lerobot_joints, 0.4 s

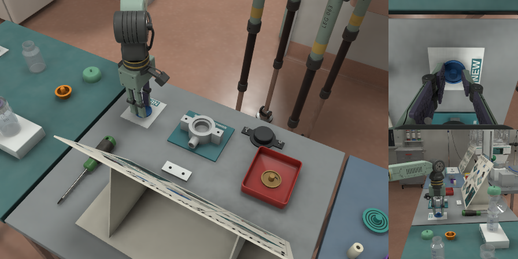R joints 52 94 -88 102 -85 91 -60, 734 -10 30, 0 0 -100, -94 -33 0, 30. Torso joints 618. Camera 1087 562 734, -44 -46 -77, -74 68 2
{"j1.pos": 52.2, "j2.pos": 94.2, "j3.pos": -87.6, "j4.pos": 101.6, "j5.pos": -85.3, "j6.pos": 91.4, "j7.pos": -59.5, "grip.pos": 25, "t1.pos": 618.0}

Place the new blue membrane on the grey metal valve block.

{"j1.pos": 52.2, "j2.pos": 94.0, "j3.pos": -87.8, "j4.pos": 101.7, "j5.pos": -85.5, "j6.pos": 91.2, "j7.pos": -59.5, "grip.pos": 6, "t1.pos": 618.0}
